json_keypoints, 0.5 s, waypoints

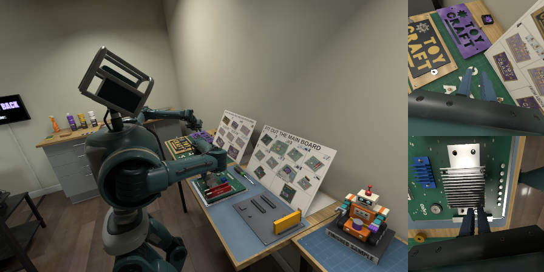R 369 160 42, 1 0 -100, -98 -20 -1, 8. L 489 531 187, 42 52 -75, 77 -64 -1, 18. Base. Camera 110 -732 643, 29 89 -36, 92 -36 -13
{"right": {"points": [368.6, 159.6, 162.1, 382.9, 162.5, 42.2, 355.6, 157.0, 42.0]}, "left": {"points": [438.2, 469.3, 276.9, 503.2, 519.3, 187.3, 474.0, 543.3, 187.5]}, "base": [0.0, 0.0, 0.000]}

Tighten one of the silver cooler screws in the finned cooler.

{"right": {"points": [368.9, 159.7, 164.1, 390.5, 165.0, 44.2, 348.6, 156.5, 44.0]}, "left": {"points": [438.0, 469.4, 276.9, 503.1, 519.4, 187.4, 473.9, 543.4, 187.5]}, "base": [0.1, -0.1, 0.000]}
